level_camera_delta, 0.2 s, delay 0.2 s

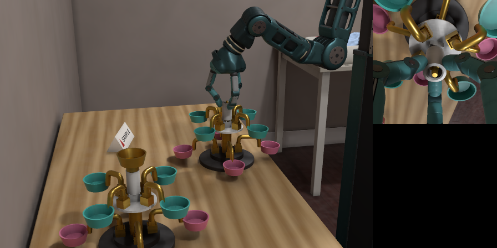R 108 416 1330, -1 100 0, 98 1 -19, 21, tips 0 -19 151, 16 9 151, -17 10 151. Base. Camera 598, -1 34 94, 100 2 0

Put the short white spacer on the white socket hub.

R500504500500500500485t500513494i485490492m516489491 B500500500
